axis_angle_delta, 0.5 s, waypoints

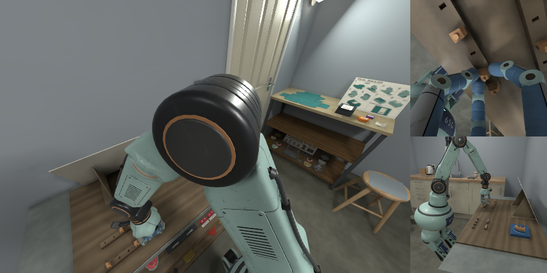R 311 186 40, -1 0 -100, 50 -87 0, 12, tips 0 -8 147, 21 12 146, -8 4 146. Base. Camera 41 154 650, 60 -51 -61, -64 -77 0

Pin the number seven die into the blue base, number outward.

position: 0.0 0.0 0.6; gripper: 0.9; thumb: 0.0 0.1 -0.1; index: -0.1 -0.1 -0.1; middle: 0.1 0.0 -0.1
base: 0.0 0.0 0.0
